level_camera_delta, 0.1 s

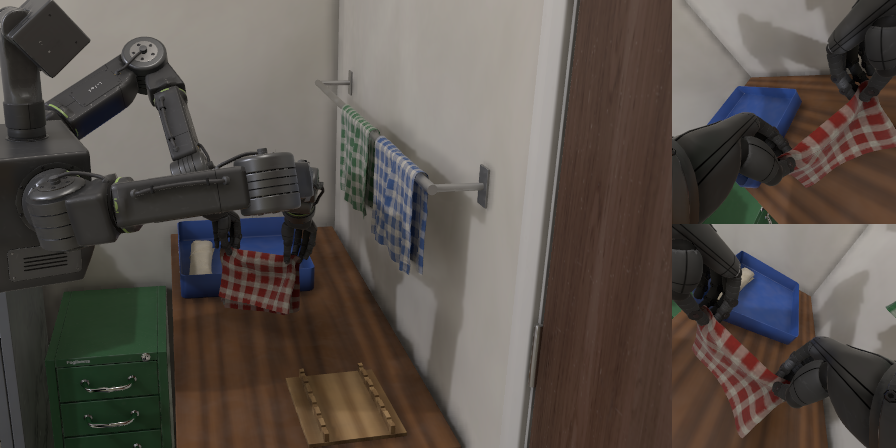R -87 618 1550, -16 98 -11, 14 13 98, 2, tips 13 34 103, 17 49 105, 4 50 104, -11 46 102, -23 47 92. L -210 618 1583, 8 98 -17, -38 -13 -92, 3, tips 14 -35 102, 17 -49 104, 3 -51 104, -10 -47 102, -23 -49 91. Base. Camera 781, 1 33 94, 100 -2 0

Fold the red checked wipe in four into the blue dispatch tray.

R497492502499505501498t500506498i500495498m500498499r500500500l500500500 L497492508499505501497t500496499i500503499m500501500r499500500l500500500
